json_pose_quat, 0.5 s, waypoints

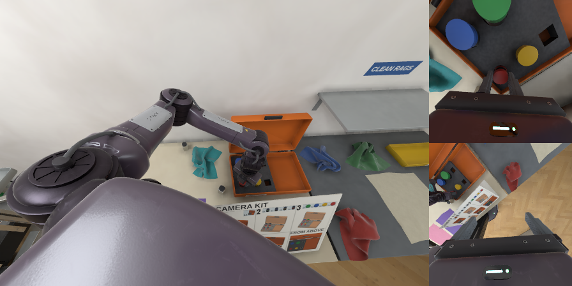R 379 -345 537, 0 0 -100, 0 -100 0, 110. L 402 52 67, 0 0 -100, -17 -99 0, 33. Base. Head 32 54. Camera 117 37 733, 49 31 -81, 52 -85 0
{"right": {"position": [0.379, -0.345, 0.537], "rotation": [0.001, -1.000, 0.000, 0.001], "gripper": 0.110}, "left": {"position": [0.402, 0.052, 0.067], "rotation": [0.000, 0.997, -0.083, 0.001], "gripper": 0.033}, "base": [0.000, 0.000, 0.000], "head": [0.550, 0.949]}

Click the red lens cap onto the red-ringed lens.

{"left": {"position": [0.401, 0.052, 0.064], "rotation": [0.001, 0.996, -0.084, 0.001], "gripper": 0.020}, "head": [0.548, 0.948]}
